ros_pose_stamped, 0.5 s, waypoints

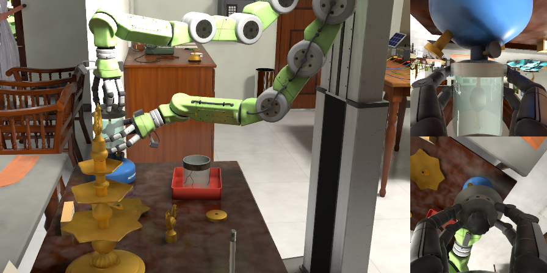R 683 -83 247, 0 -1 -100, 34 -94 1, 57, tips 19 -37 146, 18 36 146, -18 37 146, -18 -37 146. L 685 -83 135, 93 -2 -37, 2 100 -1, 86, tips 18 51 147, 18 -51 147, -18 -43 147, -18 43 146. Base. Camera 813 1455 633, -26 -92 -30, -96 27 1
right_pose: {position: {x: 0.6828, y: -0.0829, z: 0.2471}, orientation: {x: 0.985, y: 0.175, z: 0.000, w: 0.003}}
right_gripper: {position: 0.0568}
right_thumb: {thumb_x: 0.0187, thumb_y: -0.0369, thumb_z: 0.1459}
right_index: {index_x: 0.0184, index_y: 0.0359, index_z: 0.1462}
right_middle: {middle_x: -0.0184, middle_y: 0.0370, middle_z: 0.1464}
right_ring: {ring_x: -0.0184, ring_y: -0.0373, ring_z: 0.1463}
left_pose: {position: {x: 0.6847, y: -0.0832, z: 0.1348}, orientation: {x: 0.007, y: 0.829, z: -0.008, w: 0.559}}
left_gripper: {position: 0.0862}
left_thumb: {thumb_x: 0.0184, thumb_y: 0.0511, thumb_z: 0.1467}
left_index: {index_x: 0.0184, index_y: -0.0511, index_z: 0.1468}
left_middle: {middle_x: -0.0184, middle_y: -0.0435, middle_z: 0.1467}
left_ring: {ring_x: -0.0184, ring_y: 0.0433, ring_z: 0.1465}
base: {forward: 0.0000, left: 0.0000, turn_left: 0.000}

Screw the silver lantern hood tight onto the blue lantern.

right_pose: {position: {x: 0.6834, y: -0.0822, z: 0.2397}, orientation: {x: 0.993, y: -0.122, z: 0.000, w: 0.001}}
right_gripper: {position: 0.0419}
right_thumb: {thumb_x: 0.0178, thumb_y: -0.0089, thumb_z: 0.1370}
right_index: {index_x: 0.0214, index_y: -0.0030, index_z: 0.1332}
right_middle: {middle_x: -0.0154, middle_y: -0.0029, middle_z: 0.1334}
right_ring: {ring_x: -0.0154, ring_y: 0.0017, ring_z: 0.1343}
left_pose: {position: {x: 0.6839, y: -0.0825, z: 0.1347}, orientation: {x: 0.008, y: 0.828, z: -0.008, w: 0.560}}
left_gripper: {position: 0.0713}
left_thumb: {thumb_x: 0.0184, thumb_y: 0.0374, thumb_z: 0.1468}
left_index: {index_x: 0.0184, index_y: -0.0246, index_z: 0.1447}
left_middle: {middle_x: -0.0184, middle_y: -0.0220, middle_z: 0.1437}
left_ring: {ring_x: -0.0184, ring_y: 0.0198, ring_z: 0.1435}
base: {forward: 0.0001, left: 0.0000, turn_left: 0.000}
